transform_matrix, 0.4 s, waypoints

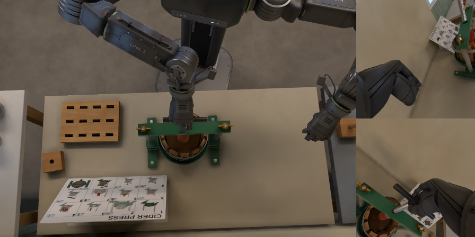R 489 41 1186, -3 -1 -100, 97 25 -3, 20, tips 14 28 105, 19 59 105, 2 60 104, -8 34 56, -18 33 50. L 432 399 1142, 10 -3 -99, -94 34 -10, 0, tips 18 -37 67, 15 -40 105, 5 -37 62, -8 -34 55, -19 -32 50. Base. Camera 675 64 2048, -20 -5 -98, -24 97 0
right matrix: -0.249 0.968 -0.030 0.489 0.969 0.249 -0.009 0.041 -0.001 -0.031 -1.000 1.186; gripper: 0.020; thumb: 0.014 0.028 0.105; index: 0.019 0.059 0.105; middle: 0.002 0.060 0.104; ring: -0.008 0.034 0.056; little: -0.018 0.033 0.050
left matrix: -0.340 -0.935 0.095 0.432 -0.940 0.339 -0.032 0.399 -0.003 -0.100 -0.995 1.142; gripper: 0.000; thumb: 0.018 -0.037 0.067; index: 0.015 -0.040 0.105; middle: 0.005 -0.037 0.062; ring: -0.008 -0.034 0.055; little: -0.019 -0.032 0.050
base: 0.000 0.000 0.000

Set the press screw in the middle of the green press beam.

right matrix: -0.249 0.968 -0.029 0.488 0.968 0.249 -0.008 0.040 -0.001 -0.030 -1.000 1.175; gripper: 0.005; thumb: 0.014 0.047 0.098; index: 0.018 0.049 0.102; middle: 0.003 0.051 0.101
left matrix: -0.340 -0.935 0.097 0.432 -0.940 0.339 -0.031 0.400 -0.004 -0.102 -0.995 1.142; little: -0.018 -0.032 0.050
